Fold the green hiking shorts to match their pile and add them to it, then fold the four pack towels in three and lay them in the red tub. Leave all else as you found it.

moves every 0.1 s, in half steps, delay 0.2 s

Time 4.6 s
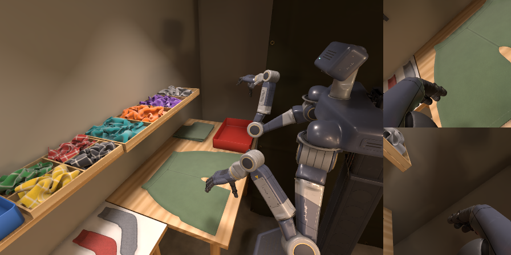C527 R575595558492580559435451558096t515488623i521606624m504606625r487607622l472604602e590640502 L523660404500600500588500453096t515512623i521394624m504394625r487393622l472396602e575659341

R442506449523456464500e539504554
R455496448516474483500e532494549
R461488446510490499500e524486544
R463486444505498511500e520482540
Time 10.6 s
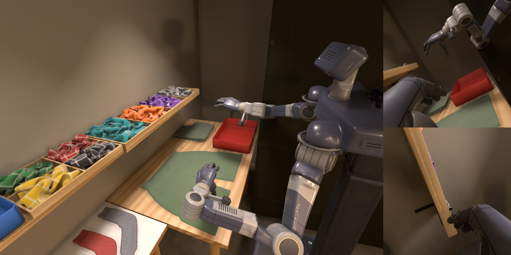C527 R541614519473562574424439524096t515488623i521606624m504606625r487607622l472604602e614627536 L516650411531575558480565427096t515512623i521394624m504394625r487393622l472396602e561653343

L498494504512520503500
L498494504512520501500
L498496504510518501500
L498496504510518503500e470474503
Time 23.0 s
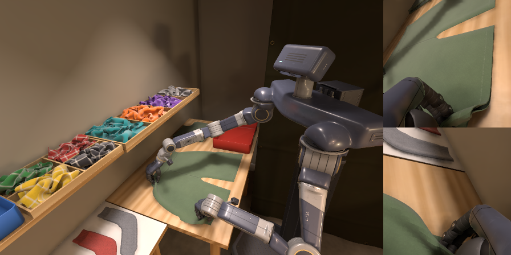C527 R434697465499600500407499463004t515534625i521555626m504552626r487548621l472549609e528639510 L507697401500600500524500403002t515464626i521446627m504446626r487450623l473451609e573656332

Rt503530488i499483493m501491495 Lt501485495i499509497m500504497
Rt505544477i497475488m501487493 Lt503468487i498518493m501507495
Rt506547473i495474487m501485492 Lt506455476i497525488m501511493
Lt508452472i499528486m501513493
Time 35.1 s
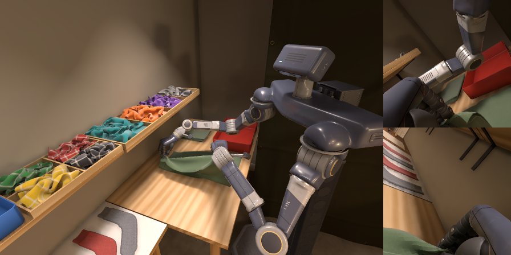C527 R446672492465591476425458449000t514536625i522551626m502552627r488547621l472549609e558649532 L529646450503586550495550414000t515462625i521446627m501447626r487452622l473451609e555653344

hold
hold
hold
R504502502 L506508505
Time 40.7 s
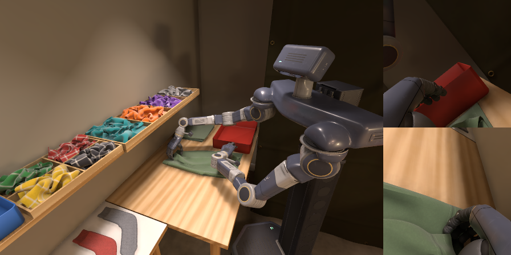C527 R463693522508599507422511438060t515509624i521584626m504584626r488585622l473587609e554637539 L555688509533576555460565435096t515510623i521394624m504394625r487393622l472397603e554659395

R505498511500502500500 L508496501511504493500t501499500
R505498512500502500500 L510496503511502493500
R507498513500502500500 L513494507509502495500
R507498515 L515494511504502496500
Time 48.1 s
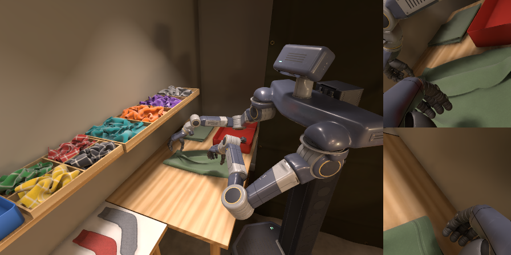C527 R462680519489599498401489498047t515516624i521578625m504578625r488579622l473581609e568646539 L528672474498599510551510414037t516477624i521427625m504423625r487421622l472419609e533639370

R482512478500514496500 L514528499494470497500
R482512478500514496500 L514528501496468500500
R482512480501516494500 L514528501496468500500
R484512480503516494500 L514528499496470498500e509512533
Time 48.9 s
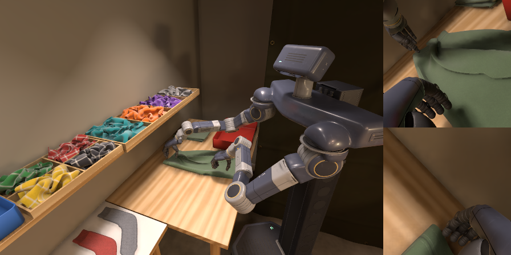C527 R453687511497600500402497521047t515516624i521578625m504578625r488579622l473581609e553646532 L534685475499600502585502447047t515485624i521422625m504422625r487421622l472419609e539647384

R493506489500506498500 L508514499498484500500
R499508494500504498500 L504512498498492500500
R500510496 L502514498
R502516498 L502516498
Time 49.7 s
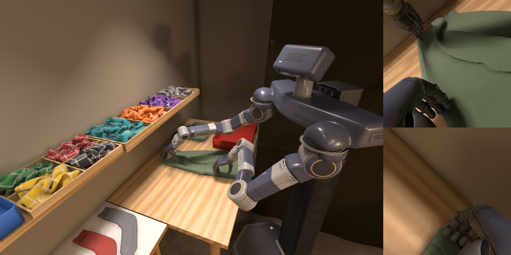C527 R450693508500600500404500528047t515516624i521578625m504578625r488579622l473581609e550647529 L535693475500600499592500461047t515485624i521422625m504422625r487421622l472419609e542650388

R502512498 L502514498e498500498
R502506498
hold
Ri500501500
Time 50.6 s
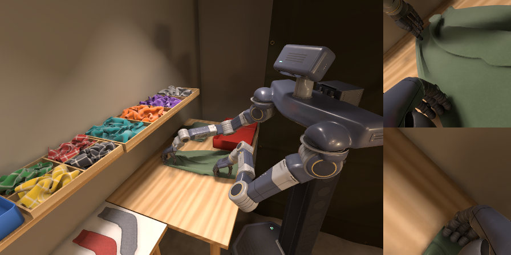C527 R451697508500600500404500528043t515517624i521575625m504576625r488575622l473578609e550648528 L535697475500600500592500461042t515482625i521425626m504424626r487424622l472422609e542651387

R508500497t500504500i500495500r500494500l500495500 L496504500t500496500i500507500m500506500r500505500l500505500
R508500497i500495500m500495500r500494500l500495500 L498504500t500495500i500507500m500506500r500505500l500505500
R510500497t500504500i500495500m500495500r500494500l500495500 L498502500t500495500i500508500m500506500r500505500l500505500
R510500497i500495500m500495500r500494500l500495500 L498504500t500494499i500508499m500506499r500505500l500505500
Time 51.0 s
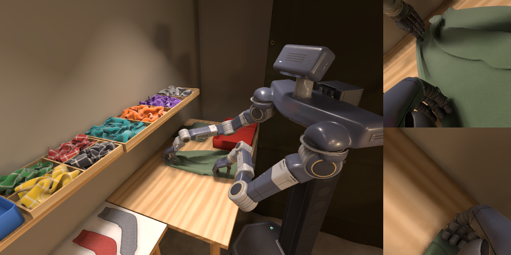C527 R452697508500600500404500528034t515521624i521570625m504571625r488568622l473572609e551649528 L533697476500600500592500461032t515478625i521431626m504430626r487430622l472428609e542650388

R508500497t500504500i500495500m500495500r500494499l500495500 L498504500t500494500i500509499m500506500r500505500l500505500
R508500497t500504500i500494500m500495500r500494499l500495500 L498504500t500494500i500508499m500506500r500506500l500505500
R510500497t500504500i500494500m500495500r500494500l500495500 L498502500i500507500m500505500r500506500l501505500
R510502497t500504500i500494500m500495500l500495500 L500502500t500494500i500507500m500506500r500506500l501505500
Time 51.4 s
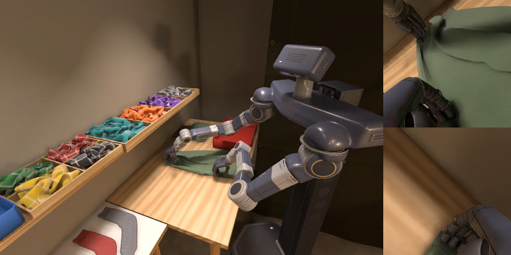C527 R453697507500600500404500528025t515525624i521565626m504565625r488561622l473566609e553649528 L532697476500600500592500461019t515472625i521439626m504437626r487437622l472435609e542650388

R508502497t500505500i500493499m500495500r500495500l500495500 L498504502t500493499i500508499m500506499r500506500l500505500
R510502497t500505500i500492499m500494500r500494499l500495500 L498504502t500493500i500509499m500506500r500506500l500505500
R510502497t500506500i500493499m500494499r500494499l500495500 L498504500t501493500i500508499m500505500r500506500l500505500
R510502497t500506500i499493500m500494500r500494500l500495500 L498504500t500492499i500503499m500505500r500506500l500505500
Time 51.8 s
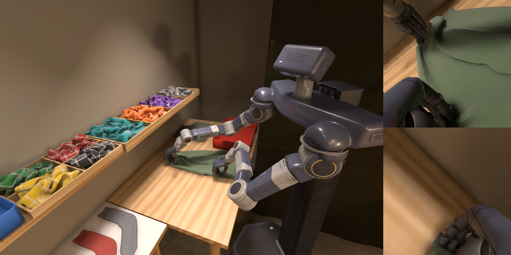C527 R454697507500600500404500528016t515528625i522559626m504560626r488556622l473559609e554650529 L531697477500600500592500461008t515468625i521445627m504444625r487445622l472441609e541650388

R508502497t500507500i499493500m500494500r500495500l500495500 L496504502t500496499m500506500r500506500l500505500
Rt500503499i500491498m500494499r500494500l500495500 Lm500506499r500505499l500505500
Ri500495498m500492498l500495500 Lt501492498i500503499m500502499l500505500
Rm500492499l500496500 Lt503475492i499511496m501504497
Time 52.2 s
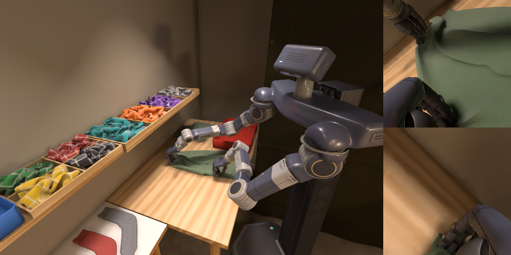C527 R455696507499600500404499528010t515530625i521555627m504556627r487550622l473553609e555651529 L530697477500600500592500460005t514469626i521447626m504449626r487452622l472447609e541649389

Rm500493499 Lt505460482i498519491m501508494
Rt500513497i499493498m501497498 Lt507452473i497524487m501512493
Rt502530490i498484494m501493495
Rt505543480i498476489m501489493
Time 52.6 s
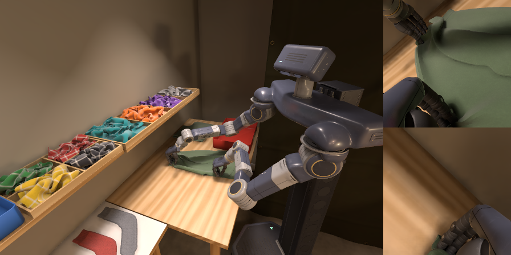C527 R455696507500600500404500528009t515529625i521553626m504551627r487548622l473549609e554650529 L530697477500600500592500460001t514465625i521448626m502448625r487453621l472451609e541649389

R504504498t506545476i498474487m501486492 Li497525487
Rt506544476
Rt506544476i498473486m502485492
Rt506544476i497473486
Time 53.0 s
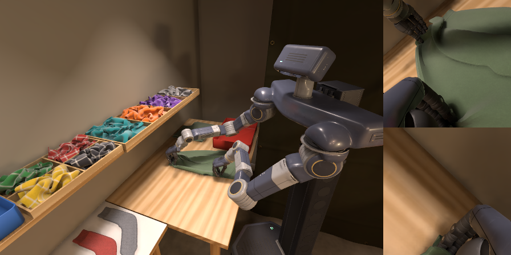C527 R456696507499600500404499528003t515534624i521552626m504552626r487548622l473549609e555651529 L530697477500600500592500460001t514464625i521449626m501449625r487453621l472451609e541649389

Rm501484492
Lt507455474
Rt506544475m501483491 L502500498t505465483i498516492m503506496r499493502l498494502
Rt506545475i497472485 L504494498502502502500t502495497i500490500m502487500r498477503l497479503
L504488498502504504500t501522500i500468501m501470501r499467501l499470501
L504484498502504504500t501531500i499469499m501469500r500471499l501472499
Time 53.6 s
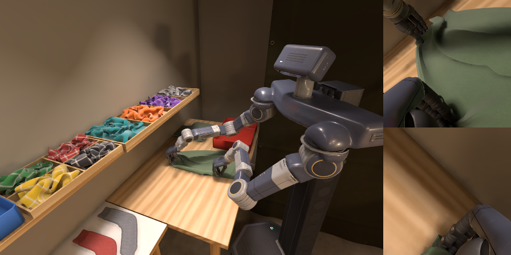C527 R456696507499600500404499528003t515534624i521552626m504552627r487548622l473549609e555651529 L530696477499600500592501460002t514462624i522446626m503445625r486444623l470443612e541650388

L504482498502504504500t500530500i499476498r502485498l503482497
L504486498t500513499i500492498m501492499r502492498l502491498
L506490499502502502500t500503500i500498500
L506496497l501498499
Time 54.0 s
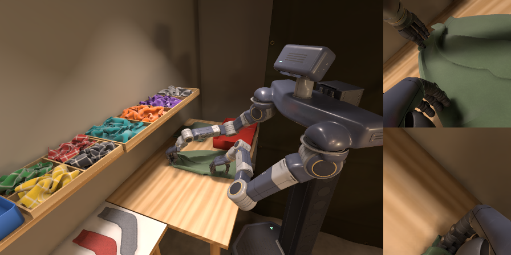C527 R456696507499600500404499528003t515534624i521552626m505552627r487548622l473549609e555651529 L531693477497600501591504458062t515492624i521414625m504414625r487416622l472414610e541649388

L509500495500500500500
L511500495
L512500495e498496500
L514500495
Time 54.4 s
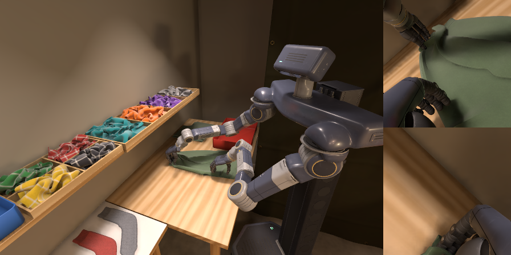C527 R456696507499600500404499528003t515534624i521552626m505552627r487548622l473549609e555650529 L532692476496600502590504457062t515492625i521414625m504414625r488414621l473412609e541650387

L513498493
L515500493
L515500493
L514500495
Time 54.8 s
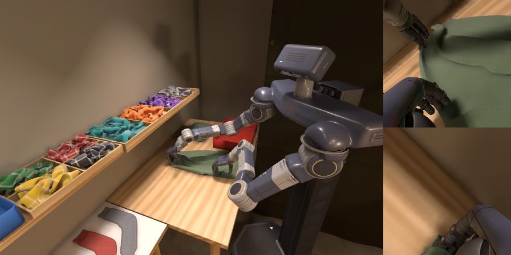C527 R456696507499600500404499528003t515534624i521552626m505552627r487548622l473549609e555650529 L535692475496600502590504457062t515492625i521414625m504414625r488414621l473412609e541650387

L512500495
L512500495
L511498495
L507498495
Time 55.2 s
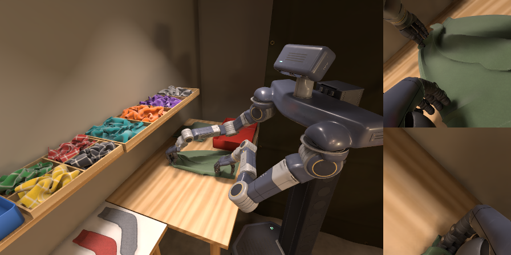C527 R456696507499600500404499528003t515534624i521552626m505552627r487548622l473549609e555650529 L538692474496600502590504457062t515492625i521414625m504414625r488414621l473412609e542651386

L504504496
L502510498
L500516500
L500518500
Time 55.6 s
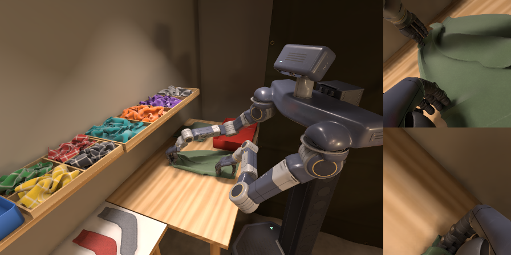C527 R456696507499600500404499528003t515534624i521552626m505552627r487548622l473549609e555650529 L539693474496600502590504457062t515492625i521414625m504414625r488414621l473412609e542651386

L502518498
L502514498
L500508498
hold
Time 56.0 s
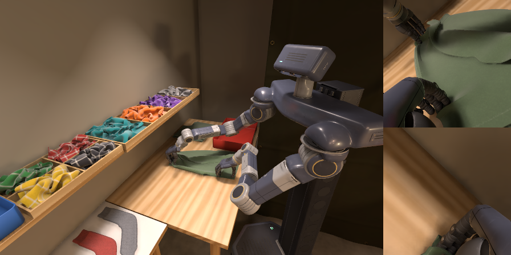C527 R456696507499600500404499528003t515534624i521552626m505552627r487548622l473549609e555650529 L539697474496600502590504457062t515492625i521414625m504414625r488414621l473412609e544653386

hold
L498504500t500495500i500505500m500505500r500505500l500506500
L496504500
L496504500i500505500m500505500r500505500l500505500
L496504502t500495500i500505500m500505500r500505500l500505500
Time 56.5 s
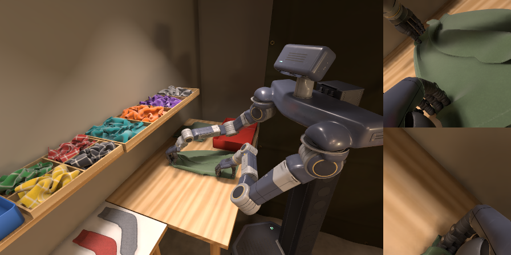C527 R456696507499600500404499528003t515534624i521552626m505552627r487548622l473549609e555650529 L538697474496600502590504457058t515491624i521418625m504418625r488418621l473417609e543652386

L496504502i500505500m500505500r500505500l500506500
L496504500t500495500i500505500m500505500r500505500l500505500
L496504500t500495500i500505500m500505500r500504500l500505500e494494501
L494504501t500495500i500505500m500505500r500505500l500505500
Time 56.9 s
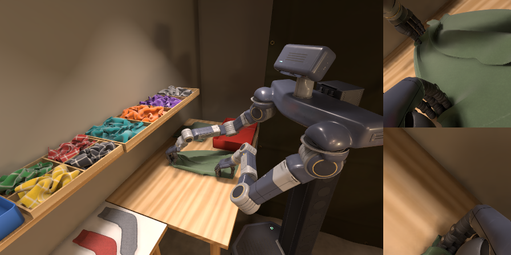C527 R456696507499600500404499528003t515534624i521552626m505552627r487548622l473549609e555650529 L537697475496600502590504457051t515489624i521422625m504423625r488423621l473424609e543652386

L494504501t500495500i500505500m500505500r500504500l500505500
L496504502t500494500i500505500m500505500r500504500l500505500
L496504502i500505500m500505500r500504500l500505500
L496504500t500494500i500505500m500505500r500504500l500505500
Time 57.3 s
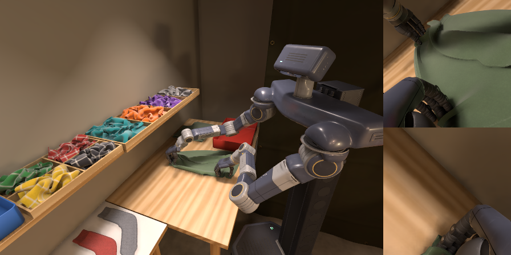C527 R456696507499600500404499528003t515534624i521552626m505552627r487548622l473549609e555650529 L536697475496600502590504457042t515485624i521428625m504429625r488429621l472430609e542651386

L496504500t501494500i500505500m500505500r500504500l500505500
L496504500t501494500i500506500m500505500r500504500l500505500
L496504502t500493500i500506500m500505500r500504500l500505500
L496504502t500493500i500506500m500505500r500504500l500505500
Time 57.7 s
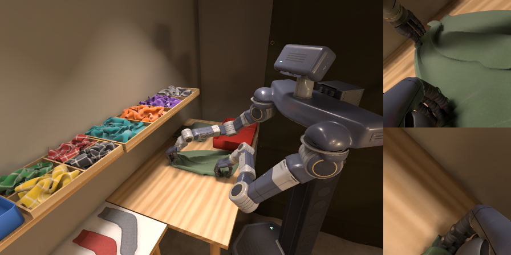C527 R456696507499600500404499528003t515534624i521552626m505552627r487548622l473549609e555650529 L535697476496600502590504457031t515481625i521433626m504435625r488434621l472436609e542651386

L496504500t500493500i500506500m500505500r500504500l500505500
L496504500t500493499i500507499m500505500r500504500l500505500
L496504502t500493499i500507499m500505500r500504500l500505500
L498504502t500493500i500507500m500505500r500504500l500505500
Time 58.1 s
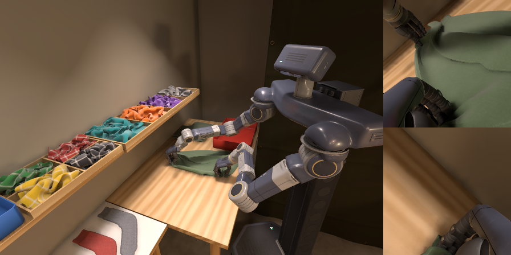C527 R456696507499600500404499528003t515534624i521552626m505552627r487548622l473549609e555650529 L533697476496600502590504457019t515474625i521440626m504441625r488439621l472443609e542650387

L498504500t500494500m500505500r500504500l501505500
L498504500t500493500i500507500m500505500r500504500l501505500
Lt500496499i500508498m500505499r500504500
Li500508498m500506500r500504500
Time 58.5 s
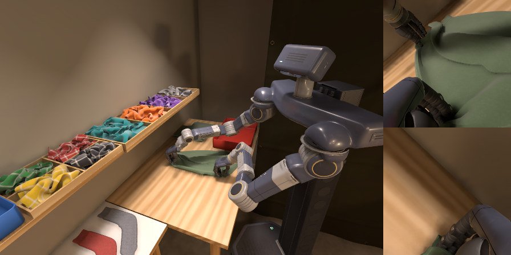C527 R456696507499600500404499528003t515534624i521552626m505552627r487548622l473549609e555650529 L532697477496600502590505457011t515471625i521445627m504445626r488444621l472449609e542650387

L502506498i499504499m500506500r500504500
Li499503499m500504499r500504500
Lt501477494i498512496m500505497r500506500
Lt504461485i498520491m501509494
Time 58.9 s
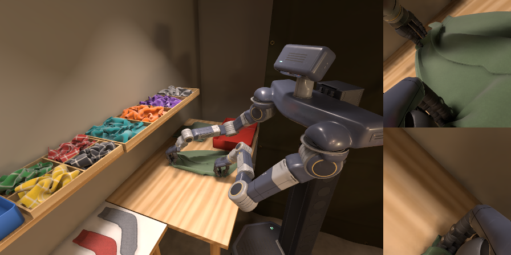C527 R456696507499600500404499528003t515534624i521552626m505552627r487548622l473549609e555650529 L532697477496600502590505457010t515473625i521447626m504449626r488449621l473451609e542650387

Lt506451475i497527486m501513492
hold
hold
Lt505454475
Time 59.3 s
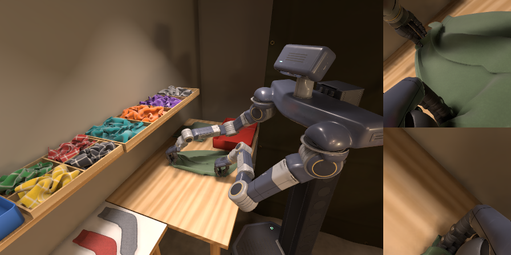C527 R456696507499600500404499528003t515534624i521552626m505552627r487548622l473549609e555650529 L532697477496600502590505457005t516469625i522448626m508448626r487453622l473451609e542650387

Lm496514493
Li496528486
R502500496502500502500 L502496498
R504490496501498506500 L502484496500502502500m498515492
R505476494503496510500 L501466494502504502500t505453474i496528485
